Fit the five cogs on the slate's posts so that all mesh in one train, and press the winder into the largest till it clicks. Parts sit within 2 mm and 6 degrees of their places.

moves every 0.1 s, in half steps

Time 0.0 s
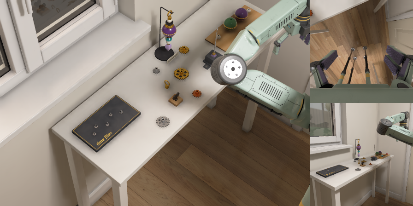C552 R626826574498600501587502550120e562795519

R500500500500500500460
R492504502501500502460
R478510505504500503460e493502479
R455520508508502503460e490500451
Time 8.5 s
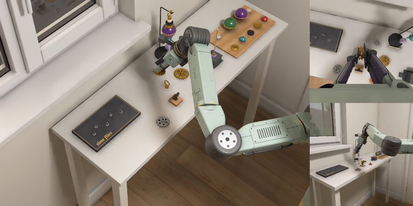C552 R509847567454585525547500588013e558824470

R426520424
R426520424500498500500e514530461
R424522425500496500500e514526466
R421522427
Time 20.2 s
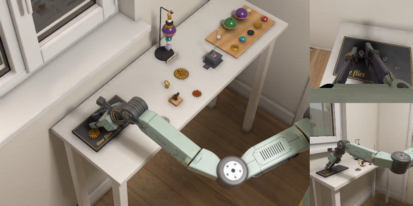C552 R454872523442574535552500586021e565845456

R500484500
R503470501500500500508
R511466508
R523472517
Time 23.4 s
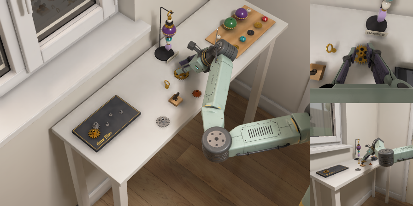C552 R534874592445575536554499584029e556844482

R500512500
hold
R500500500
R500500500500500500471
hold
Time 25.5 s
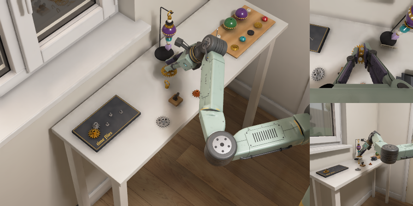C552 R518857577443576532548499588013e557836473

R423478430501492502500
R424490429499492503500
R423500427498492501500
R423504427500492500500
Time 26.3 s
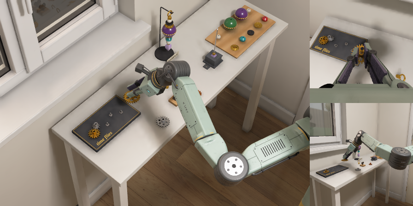C552 R484858545439575525538499592013e564839456

R426518428499492503500
R426518428499492503500
R432518434500492500500
R441518443500494500500
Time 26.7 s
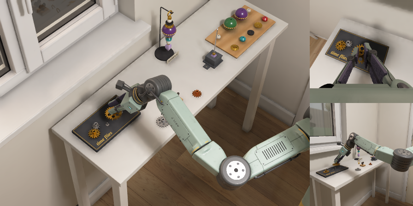C552 R468862530438575522533500595013e566840453

R461522464
R482524482
R495516494
hold
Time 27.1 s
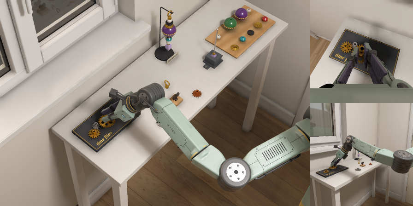C552 R464866526437575521532500595013e566842453

R501498502
hold
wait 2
R500508500
R500516500
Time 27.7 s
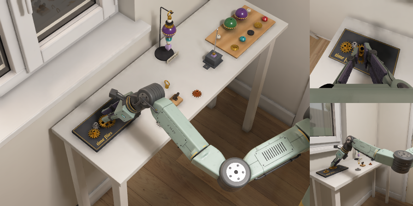C552 R464867526438575521532500595013e566842453

R500518500
R502516499
R502514499
R500514500
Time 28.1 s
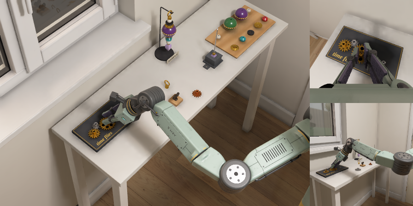C552 R464871526437575521532500595013e567845453

R500508500
R500502500500502500510
R500500500500502500508
R500500500500500500500
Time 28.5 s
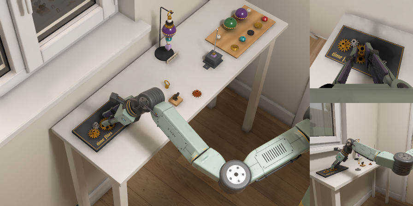C552 R464871526437575522533500594021e567845452

hold
hold
hold
R500484500
R501468502
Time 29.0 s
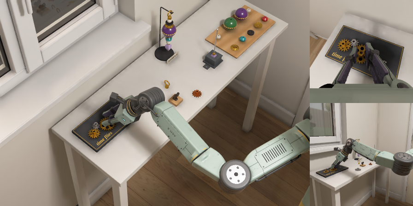C552 R464870526438575522533500594021e567845453

R506464503
R515472508500500500508
R539482518
R562488528499498498500
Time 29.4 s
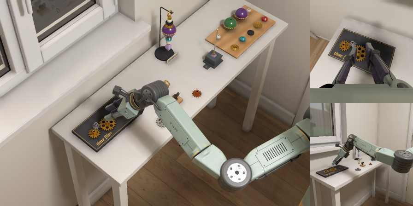C552 R469864528437575522533500594026e567842451

R579494538
R591498545
R598502548
R598502548
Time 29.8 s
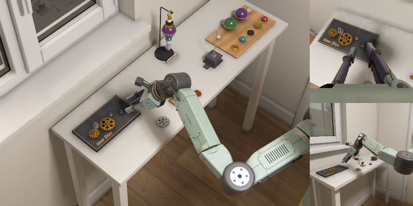C552 R488863538437575521532500595029e569843449

R595502547
R597500546499498498500
R598500548
R598502548
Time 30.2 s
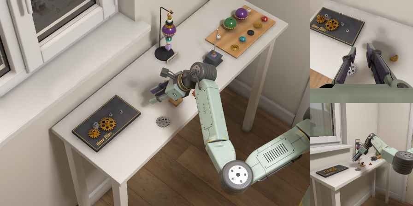C552 R510863548437575520531500595029e567843451

R595502547
R598502548501498497500
R596502549
R596502549e472474553
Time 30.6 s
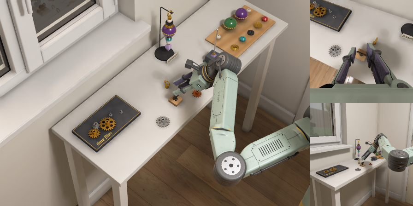C552 R531863558438575520530500595029e563842459

R589508544e473436544
R578516536e479432545
R549524524
R522528511
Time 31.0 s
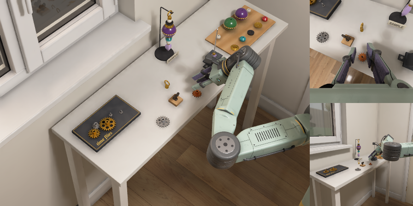C552 R547866566437575520530500595029e558832468

R506520503
hold
hold
R500500500
R500502500
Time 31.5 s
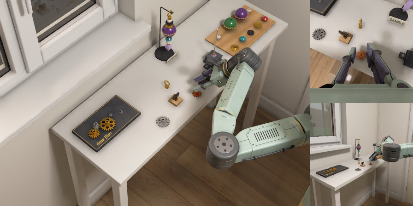C552 R548869566438576520530500595029e558833469

R500514500
R500528500
R500532500
R502526499
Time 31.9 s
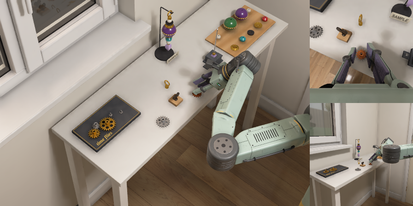C552 R548874566438576520530500595029e558836469

R502514499
hold
hold
R500500500500498500471
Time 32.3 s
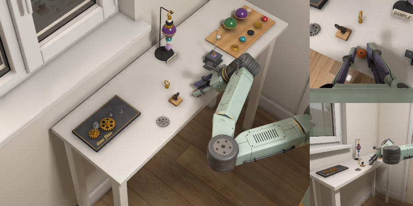C552 R548876566438576520530500595029e558836468

hold
hold
R500500500
hold
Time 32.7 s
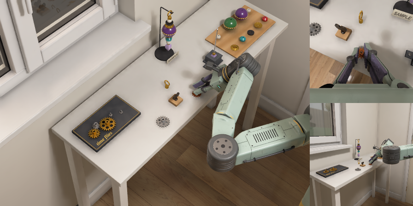C552 R548876566438576519529500596014e558836469

hold
hold
hold
hold
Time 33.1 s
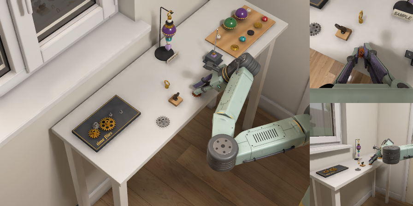C552 R548876566438576519529500596013e558836469

hold
R500482500
R497462499
R489448497500496500500
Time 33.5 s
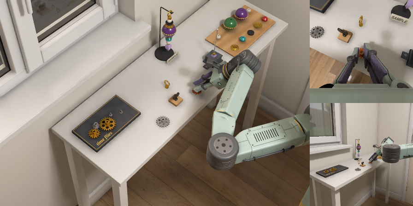C552 R548870566438576519529500596013e558835469

R477444492500492500500
R448456482500492500500e509434475
R419474470498492501500
R404486464500492500500
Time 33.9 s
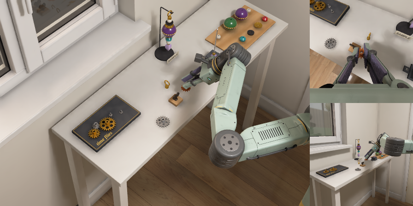C552 R534862561437576515523500597013e560824465

R400498465500494500500
R397500464501494502500
R399500463501492502500
R396500462501492502500
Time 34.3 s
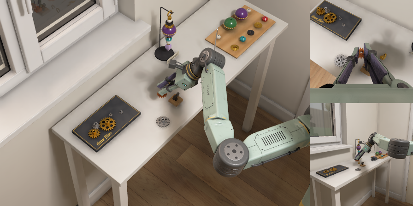C552 R512862553436576511517500599013e563826458

R400500465501492502500
R397500464501492502500
R397500464499492503500
R397502464499494503500
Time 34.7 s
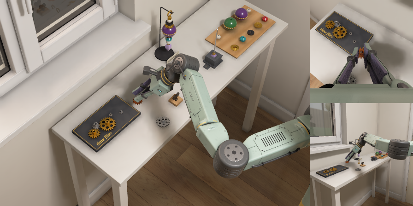C552 R489862545436576507511500599013e563827457

R397502464501494502500
R405504466500494500500
R417510471498496501500
R445518481499498503500
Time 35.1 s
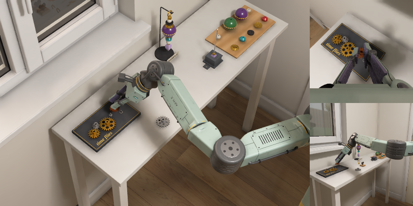C552 R470864538436577505508500600013e561828461

R471520493
R489514497
hold
hold
hold
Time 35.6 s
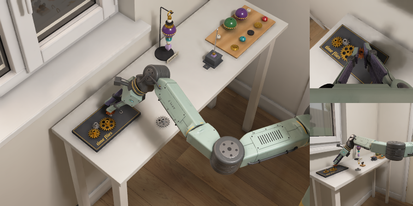C552 R467866537435576505508500600013e560829462

R501508502500498500500
R500516504
R499518503
R500516500
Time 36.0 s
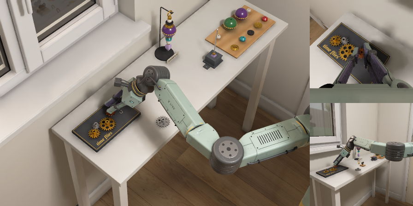C552 R467869538435576504507500600013e560831463

R500514500
R500514500
R501510502
R501502502500500500510
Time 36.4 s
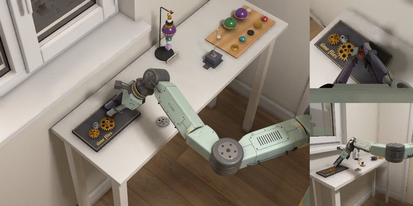C552 R467872538435576504507500600013e560832462

R500500500500500500508
hold
R500500500
hold
hold
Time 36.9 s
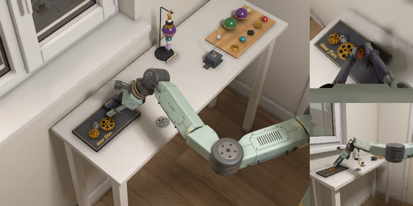C552 R467872538435576504507500600021e560832463

R500486500
R502470499
R504466500
R511470499500498500508
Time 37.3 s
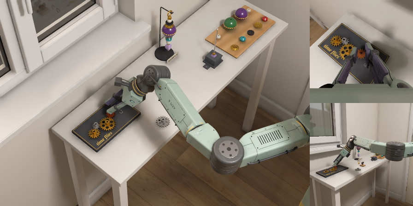C552 R468867538435576504507500600021e560830462

R529478496
R551486494
R572494491
R586498491
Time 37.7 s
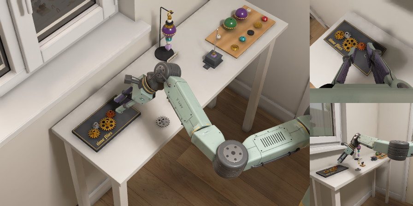C552 R478863537434575504506500600029e563828457

R595500491500498500500
R596500490
R596502490
R596506490501498497500e522496468
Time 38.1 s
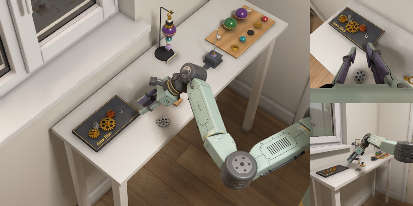C552 R499863534434575503505500600029e569828447

R584514492
R571520492
R543524496
R520526499
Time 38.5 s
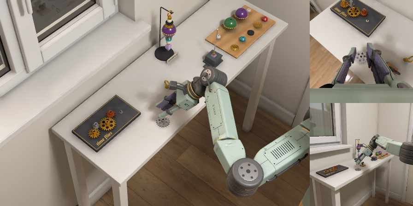C552 R514867533434575503504500600029e572829443

R506518499
hold
R500500500
hold
R498502501
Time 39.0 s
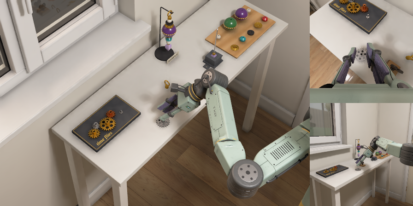C552 R515869533435576503504500600029e572831442

R498516501
R498530501498500501500
R500532500
R500524500
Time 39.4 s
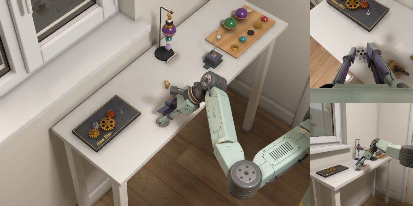C552 R515874533434575502504500600029e572833443

R502512499
R500504500
hold
R500502500500500500471
hold
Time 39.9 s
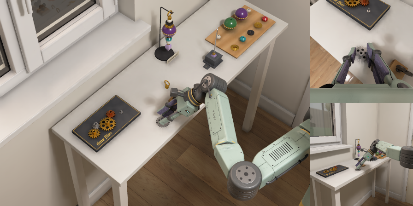C552 R515875533434575502504500600029e572834443

hold
hold
hold
hold
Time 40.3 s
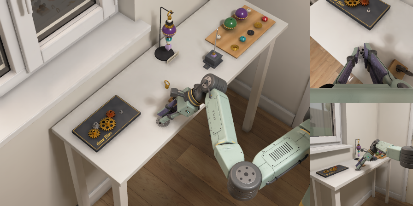C552 R515876533434575503504500600013e572834443

hold
hold
R500500500
hold
hold
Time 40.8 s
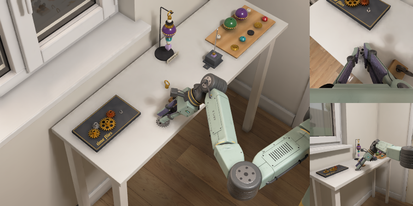C552 R515876533434575502504500600013e572834443

R500486500
R500470500
R496454500
R488448502
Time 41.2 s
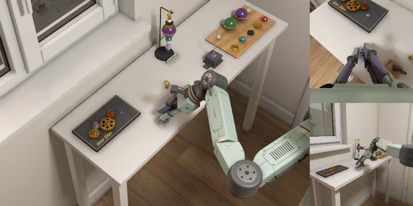C552 R515870533434575502504500600013e572831443

R463452508
R437466513500500500500
R417482519
R409492521
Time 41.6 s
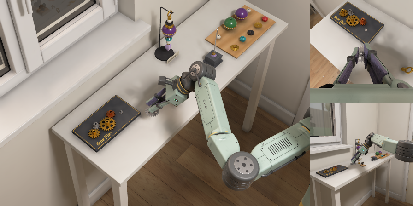C552 R502862535435576502504501600013e568827448

R406498520
R408502519501502502500
R418506516
R431512514
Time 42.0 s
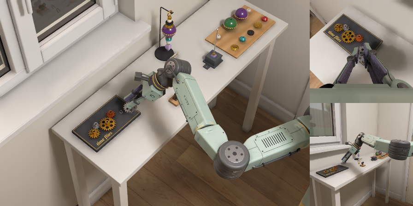C552 R483863540435576503505500600013e563827458

R455518508
R478520505
R492514502
hold
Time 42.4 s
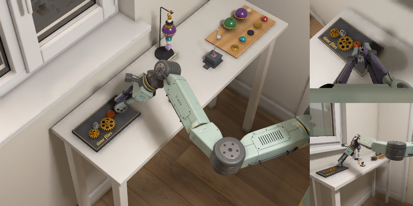C552 R476866541435576503505500600013e561829461

hold
hold
R502508499
R500516500500498500500
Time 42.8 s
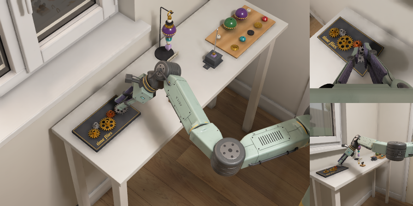C552 R476867541435576503505500600013e561830461

R500516500
R500514500
R499514498
R499514498
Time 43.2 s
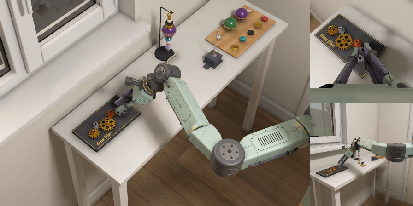C552 R476871541435576503504500600013e561831461

R502510499
R502504499500500500510
R500500500500500500508
R500500500
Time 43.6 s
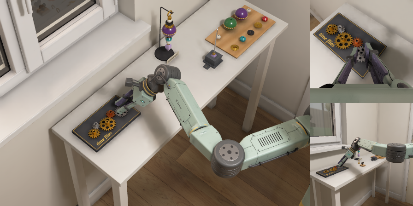C552 R476871541434575503504500600021e561832461

hold
hold
hold
R500484500
R500468500500498500500
